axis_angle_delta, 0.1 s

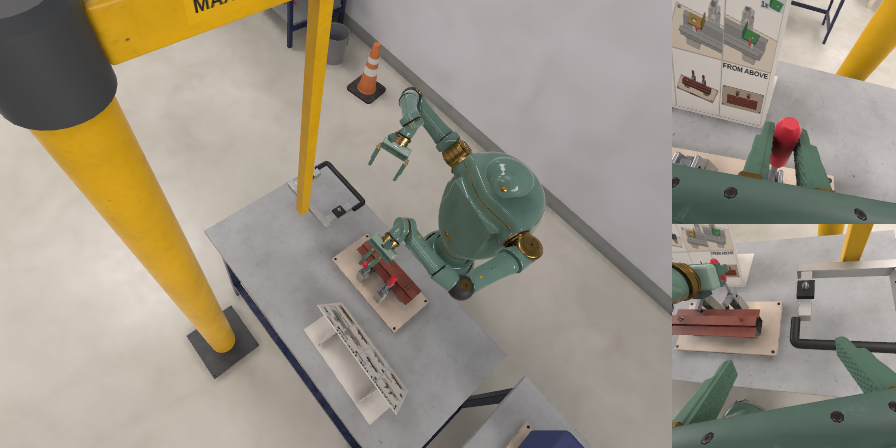R 451 -252 348, 57 34 -74, 51 -86 0, 106. L 648 40 207, 78 20 -59, 25 -97 0, 22. Base. Camera 1127 437 1566, -29 -39 -88, -91 41 12

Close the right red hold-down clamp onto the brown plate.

right position: 0.0 0.0 0.0; rotation: -0.48 -0.60 -0.64 0.1
left position: -2.5 -0.8 0.2; rotation: 0.32 -0.94 -0.11 4.7; gripper: 0.0
base: 0.0 0.0 0.0
